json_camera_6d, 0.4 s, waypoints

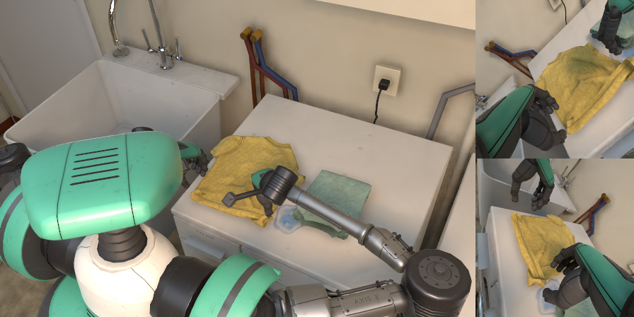R 66 110 1139, 12 65 75, -24 -71 66, 40, tips 15 19 124, 21 75 125, 4 75 125, -12 75 122, -28 77 110. L -113 50 1221, 9 70 71, -64 59 -50, 39, tips 15 -20 124, 21 -74 126, 4 -74 126, -13 -74 121, -28 -76 110. Base. Camera 1831, -9 -69 -71
{"right": {"position": [0.066, 0.110, 1.139], "rotation": [-0.963, 0.261, -0.069, -0.240, -0.713, 0.659], "gripper": 0.040, "thumb": [0.015, 0.019, 0.124], "index": [0.021, 0.075, 0.125], "middle": [0.004, 0.075, 0.125], "ring": [-0.012, 0.075, 0.122], "little": [-0.028, 0.077, 0.110]}, "left": {"position": [-0.113, 0.050, 1.221], "rotation": [0.765, 0.407, -0.500, -0.637, 0.590, -0.495], "gripper": 0.039, "thumb": [0.015, -0.020, 0.124], "index": [0.021, -0.074, 0.126], "middle": [0.004, -0.074, 0.126], "ring": [-0.013, -0.074, 0.121], "little": [-0.028, -0.076, 0.110]}, "base": [0.000, 0.000, 0.000]}

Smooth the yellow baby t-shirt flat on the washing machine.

{"right": {"position": [0.150, -0.005, 1.139], "rotation": [-0.982, -0.051, 0.181, 0.162, -0.723, 0.672], "gripper": 0.043, "thumb": [0.015, 0.018, 0.124], "index": [0.021, 0.076, 0.125], "middle": [0.004, 0.076, 0.125], "ring": [-0.012, 0.077, 0.122], "little": [-0.027, 0.079, 0.110]}, "left": {"position": [-0.082, -0.082, 1.247], "rotation": [0.569, 0.549, -0.612, -0.817, 0.466, -0.340], "gripper": 0.043, "thumb": [0.015, -0.018, 0.124], "index": [0.021, -0.076, 0.126], "middle": [0.004, -0.076, 0.126], "ring": [-0.013, -0.077, 0.121], "little": [-0.028, -0.079, 0.110]}, "base": [0.000, 0.000, 0.000]}
